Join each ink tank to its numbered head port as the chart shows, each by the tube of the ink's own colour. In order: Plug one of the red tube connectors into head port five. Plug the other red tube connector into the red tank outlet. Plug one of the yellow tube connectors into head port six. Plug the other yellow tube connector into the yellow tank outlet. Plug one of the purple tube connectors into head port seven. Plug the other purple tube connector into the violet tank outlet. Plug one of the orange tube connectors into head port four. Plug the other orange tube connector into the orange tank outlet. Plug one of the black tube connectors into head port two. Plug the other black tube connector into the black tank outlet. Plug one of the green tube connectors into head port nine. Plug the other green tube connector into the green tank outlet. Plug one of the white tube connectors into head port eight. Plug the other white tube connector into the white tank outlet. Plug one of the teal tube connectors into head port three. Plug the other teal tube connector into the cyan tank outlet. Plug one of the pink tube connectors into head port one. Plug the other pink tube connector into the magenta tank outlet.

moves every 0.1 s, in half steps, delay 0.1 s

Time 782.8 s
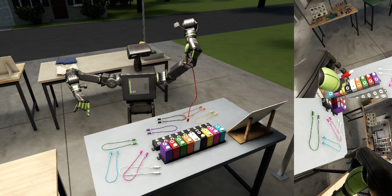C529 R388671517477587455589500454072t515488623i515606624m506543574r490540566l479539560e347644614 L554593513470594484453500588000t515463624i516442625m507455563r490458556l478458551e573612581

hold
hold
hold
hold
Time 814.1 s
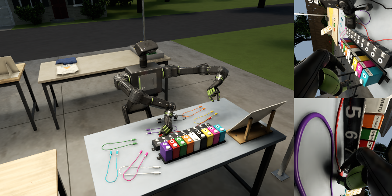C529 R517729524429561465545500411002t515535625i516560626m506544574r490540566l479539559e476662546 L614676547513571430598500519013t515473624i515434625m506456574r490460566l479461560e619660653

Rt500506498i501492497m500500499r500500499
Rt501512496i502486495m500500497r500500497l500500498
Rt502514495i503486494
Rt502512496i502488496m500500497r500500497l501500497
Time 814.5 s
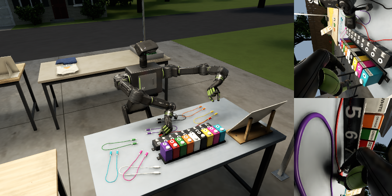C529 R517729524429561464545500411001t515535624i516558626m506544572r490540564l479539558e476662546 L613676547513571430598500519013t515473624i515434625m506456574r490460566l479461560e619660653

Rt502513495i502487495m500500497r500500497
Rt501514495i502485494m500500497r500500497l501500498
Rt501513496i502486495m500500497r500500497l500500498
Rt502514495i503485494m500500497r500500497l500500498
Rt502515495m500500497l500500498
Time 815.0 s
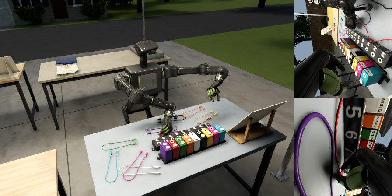C529 R517729524429561465545500411000t515536624i516558625m506544568r491540561l479539555e476662546 L613676547513571430598500519013t515473624i515434625m506456574r490460566l479461560e619660653

Rm500500497r500501498l500501498
Rm500500497l500501498
hold
R499496503i502484494m500501498r499501499l500501499
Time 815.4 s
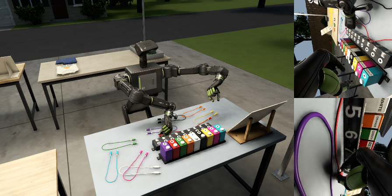C529 R517729524429561465545500411000t515536624i516558625m506544564r491541558l479540552e476662546 L613676547513571430598500519013t515473624i515434625m506456574r490460566l479461560e619660653

R499478503
R498458501t502513496i502487496r499501499
R502448499503504492500t501508498i501492498r500501499l500501499
R507450502507508485500t501506498i501493498r500502499
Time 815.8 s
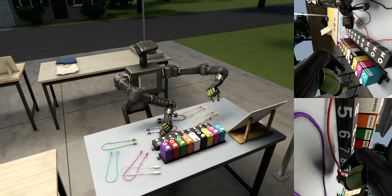C529 R517724524430562465545500411001t515536624i516558626m506545563r490542557l478541551e475659546 L614676547513571430598500519013t515473624i515434625m506456574r490460566l479461560e619660653

R513462506509512479500m500500501r500501500l500500501
R517474506512516474500
R519482506512516470500e488496496
R519484506511516468500e485496495
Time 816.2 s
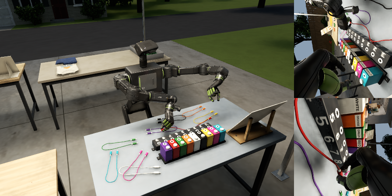C529 R521717525439576477536500407001t515535624i516558626m506545563r490543557l478542552e472656545 L614676547513571430598500519013t515473624i515434625m506456574r490460566l479461560e619660653

R517484506511516468500e480500493
R517484506510516469500
R517486506509516467500
R518486508507516467500
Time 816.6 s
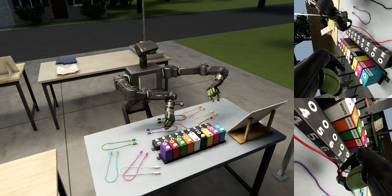C529 R527714527457590489525500403001t515535624i516558626m506545563r490543557l478542552e468655543 L613676547513571430598500519013t515473624i515434625m506456574r490460566l479461560e619661653

R518486508507516467500
R518486508505514468500
R515484507504514466500
R515486507504516466500
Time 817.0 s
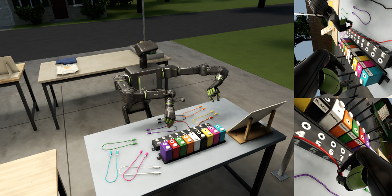C529 R532712529480598497513500401001t515535624i516558626m506545563r490543557l478542552e464657542 L613676547513571430598500519013t515473624i515434625m506456574r490460566l479461560e619661653

R516486509502516467500e488504496
R517486511502516467500
R517486511500516466500
R516488509500516466500
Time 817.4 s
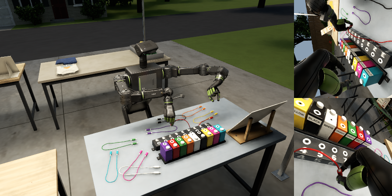C529 R537709531505600500501500400001t515535624i516558626m506545563r490543557l478542552e460659540 L613676547513571430598500519013t515473624i515434625m506456574r490460566l479461560e619661653

R516488509501514468500
R517488511498516467500
R517490511496516467500
R517488511496516467500
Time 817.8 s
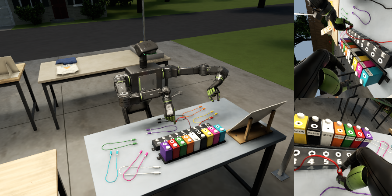C529 R542707533530595497489500401001t515535624i516558626m506545563r490543557l478542552e457663540 L613676547513571430598500519013t515473624i515434625m506456574r490460566l479461560e619661653

R518488513495516465500
R518490513494514466500e503516501
R517490511493514471500e507510502
R514492510495512474500
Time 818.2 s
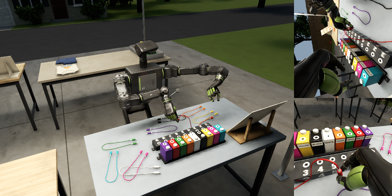C529 R548705534551585488478500402001t515535624i516558626m506545563r490543557l478542552e457667540 L613676547513571430598500519013t515473624i515434625m506456574r490460566l479461560e619660653

R507496506496506484500
hold
hold
hold
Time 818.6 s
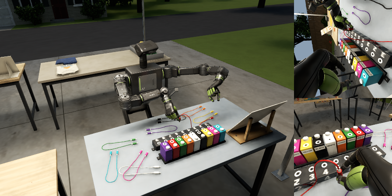C529 R550704535559580484474500403001t515535624i516558626m506545563r490543557l478542552e458669540 L614676547513571430598500519013t515473624i515434625m506456574r490460566l479461560e619661653

hold
hold
hold
hold
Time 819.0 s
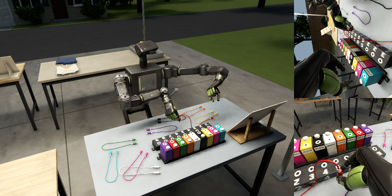C529 R550704535558580484474500403001t515535624i516558626m506545563r490543557l478542552e458669540 L613676547513571430598500519013t515473624i515434625m506456574r490460566l479461560e619661653

hold
hold
Rt502507498m500500501
hold
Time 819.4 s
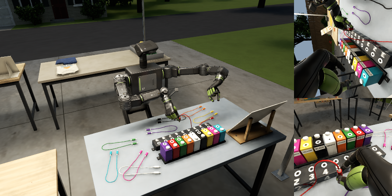C529 R550704535558580484474500403001t515535624i516558626m506545563r490543557l478542552e458669540 L613676547513571430598500519013t515473624i515434625m506456574r490460566l479461560e619661653

hold
hold
hold
hold
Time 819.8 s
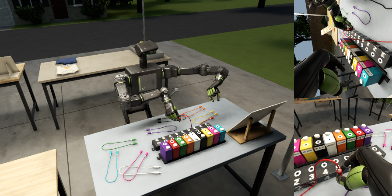C529 R550704535558580484474500403001t516535624i516558626m507545564r490543557l478542552e458669540 L613676547513571430598500519013t515473624i515434625m506456574r490460566l479461560e619661653

hold
hold
hold
hold
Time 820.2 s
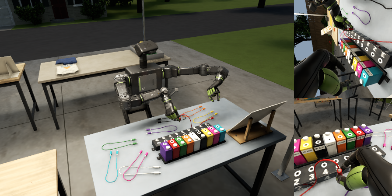C529 R550704535558580484474500403001t516535624i516558626m507545564r490543557l478542552e458669540 L613676547513571430598500519013t515473624i515434625m506456574r490460566l479461560e619661653

hold
R504506481499506498500
R510514460499510496500
R516522447498510494500
